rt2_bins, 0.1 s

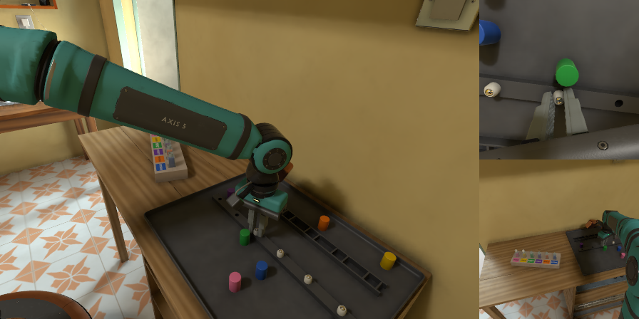R 660 -302 800, 0 0 -100, -28 96 0, 14. Camera 289 -605 1278, 60 61 -51, 73 -68 5

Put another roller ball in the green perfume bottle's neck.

0 128 128 138 128 127 128 236
